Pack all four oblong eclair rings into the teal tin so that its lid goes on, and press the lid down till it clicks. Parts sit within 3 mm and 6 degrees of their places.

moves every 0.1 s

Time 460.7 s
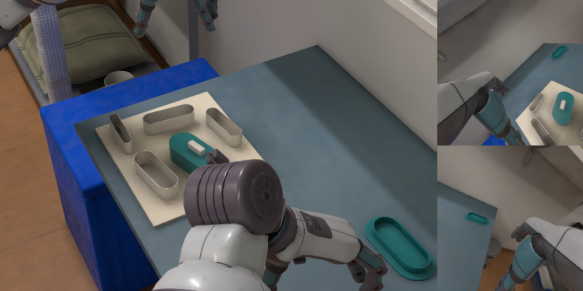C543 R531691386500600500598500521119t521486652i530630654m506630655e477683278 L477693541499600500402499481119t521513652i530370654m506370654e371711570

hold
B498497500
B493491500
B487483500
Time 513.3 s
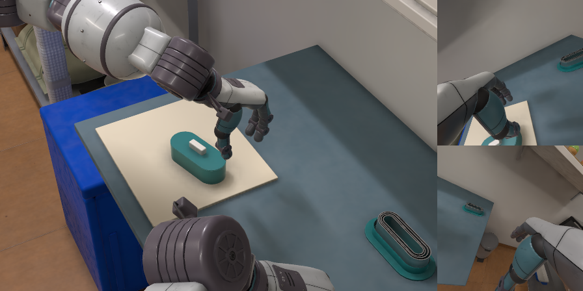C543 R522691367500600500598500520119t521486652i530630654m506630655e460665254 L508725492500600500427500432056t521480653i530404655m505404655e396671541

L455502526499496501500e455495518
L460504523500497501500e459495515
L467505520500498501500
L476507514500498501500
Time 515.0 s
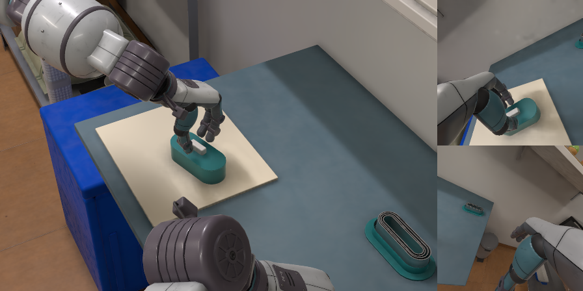C543 R523691367500600500598500520119t521486652i530630654m506630655e460665254 L489736504499600500431499428031t522468653i530416655m505417655e373672548

L500508500t500499500i500501500m500501500
L500507500i500501500m500501500
L500506500t500495499i500503499m500502499
L500504500t500499500i500501500m501500500
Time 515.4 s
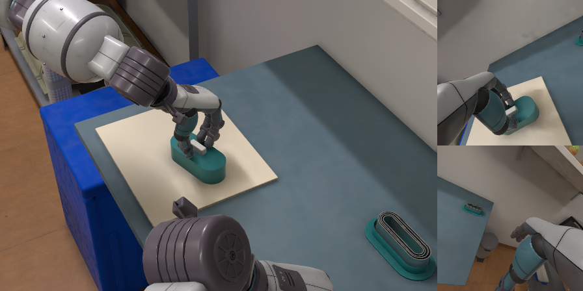C543 R522691367500600500598500520119t521486652i530630654m506630655e460665254 L489739504499600500430499428026t522465653i530419654m505418654e373673548

hold
Li500498501
hold
Lt500499500i500501500m499502500
Lt500496500i500505500m499505500
Lt500495500
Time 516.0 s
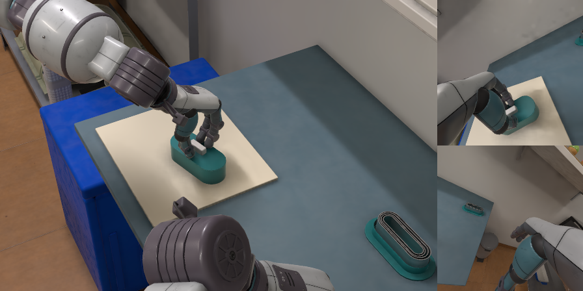C543 R522691367500600500598500520119t521486652i530630654m506630655e460665254 L489739504499600500430499428023t522464653i530421655m505421655e373673548

Li500505500m500505500
Lt500496500i500506500m500505500
Lt500496500i500505500m500505500
Li500506500m500501500
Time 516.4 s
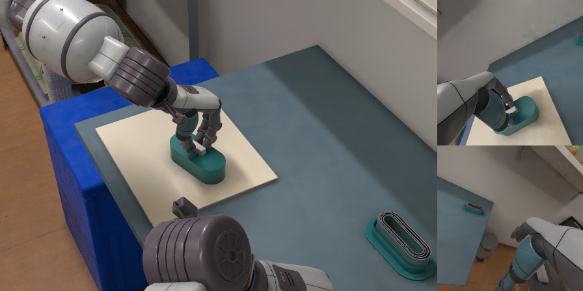C543 R522691367500600500598500520119t521486652i530630654m506630655e460665254 L489739504499600500431499428014t522460653i530426655m505425655e373673548

Lt500496500i500500499
Lt500498499i500503499m500502499
Lt500491497i500507497m501505498
Lt501486495i499512496m501507497
Lt501484495i499512496
L501498500
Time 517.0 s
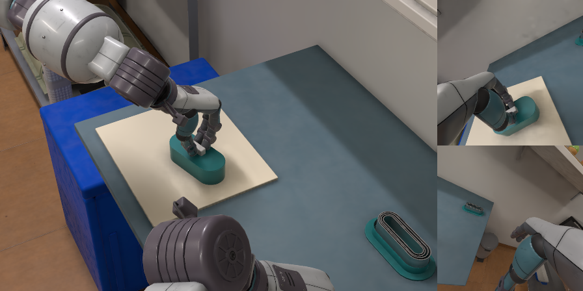C543 R522691367500600500598500520119t521486652i530630654m506630655e460665254 L489739504499600500430499428009t522457653i529428654m506427654e373673548

L501491499500501500500
L503483498
L510476495500501500500e509491499
L519473490500502500500
